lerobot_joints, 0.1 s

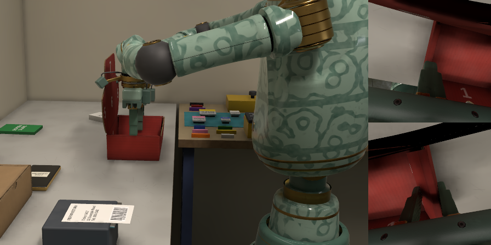R joints 77 40 -86 96 103 -97 81, 490 -190 844, 0 2 -100, 9 -100 -2, 28. L joints 81 13 -87 88 108 -108 115, 469 16 882, 0 0 -100, 10 -100 0, 0. Torso joints 313. Base. Camera 205 1373 1260, 9 -96 -25, -99 -10 2
{"right_j1.pos": 76.8, "right_j2.pos": 39.5, "right_j3.pos": -86.2, "right_j4.pos": 95.9, "right_j5.pos": 102.8, "right_j6.pos": -97.2, "right_j7.pos": 81.3, "right_grip.pos": 26, "left_j1.pos": 81.4, "left_j2.pos": 13.4, "left_j3.pos": -87.0, "left_j4.pos": 88.4, "left_j5.pos": 108.4, "left_j6.pos": -107.9, "left_j7.pos": 114.8, "left_grip.pos": 0, "t1.pos": 313.1, "forward.pos": 0.0, "left.pos": 0.0, "turn_left.pos": 0.0}

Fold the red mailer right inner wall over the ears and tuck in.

{"right_j1.pos": 75.6, "right_j2.pos": 38.9, "right_j3.pos": -86.8, "right_j4.pos": 94.5, "right_j5.pos": 100.9, "right_j6.pos": -96.5, "right_j7.pos": 80.6, "right_grip.pos": 26, "left_j1.pos": 80.6, "left_j2.pos": 13.2, "left_j3.pos": -87.0, "left_j4.pos": 87.9, "left_j5.pos": 107.5, "left_j6.pos": -107.3, "left_j7.pos": 114.1, "left_grip.pos": 0, "t1.pos": 312.4, "forward.pos": 0.0, "left.pos": 0.0, "turn_left.pos": 0.0}
